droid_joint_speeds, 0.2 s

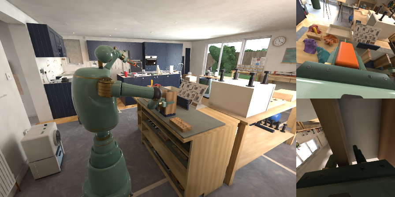R joints 88 17 -124 88 14 -96 -25, 649 -100 1019, 100 -4 1, 4 100 0, 46. L joints 55 80 2 108 109 -101 47, 467 491 1359, 87 0 -49, -2 -100 -2, 42. Torso joints 365. Base. Camera -32 -1019 1431, 40 86 -32, 90 -43 -1

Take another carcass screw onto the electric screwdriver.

[0.52, 0.17, 0.10, 0.50, 0.39, -0.04, -0.25, 0.58, 0.00, 0.00, -0.01, -0.01, 0.00, 0.01, -0.01, 0.71, -0.001, 0.000, 0.000, 0.00]
